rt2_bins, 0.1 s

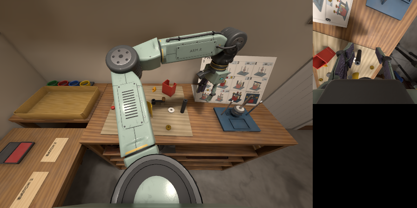R 630 -250 969, 0 0 -100, -95 -30 0, 59. Base. Head 0 49. Camera 234 0 1338, 66 0 -75, 0 -100 0

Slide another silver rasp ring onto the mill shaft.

0 134 146 126 127 128 128 129 128 128 128 128 128
